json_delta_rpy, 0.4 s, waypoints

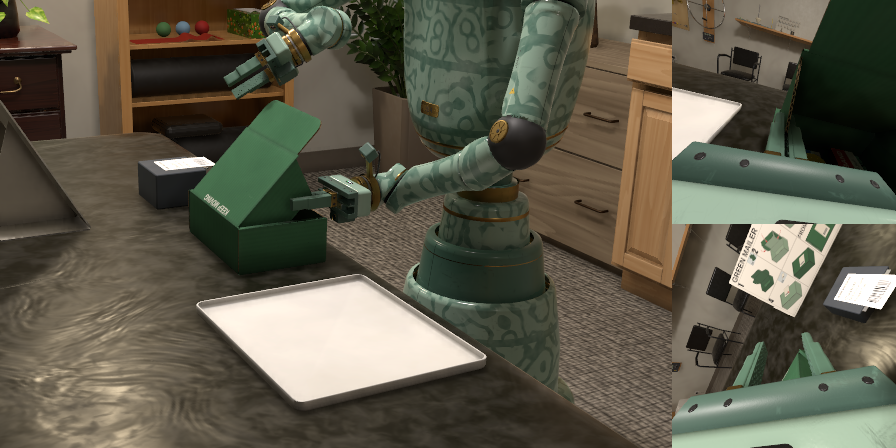R 477 -185 940, 82 -23 -52, -53 -63 -56, 49. L 484 92 785, 100 1 0, 1 -100 2, 2. Base. Camera 1227 1575 1294, -46 -83 -31, -88 48 3

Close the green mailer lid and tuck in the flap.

{"right": {"position": {"x": 9.3, "y": 43.7, "z": 16.2}, "rotation": {"roll": 12.6, "pitch": 7.7, "yaw": -7.3}, "grip": 0.50}, "left": {"position": {"x": 0.9, "y": 0.7, "z": -2.0}, "rotation": {"roll": 0.5, "pitch": 0.6, "yaw": 0.5}, "grip": 0.00}, "base": {"forward": 0.2, "left": -0.1, "turn_left": 0.0}}
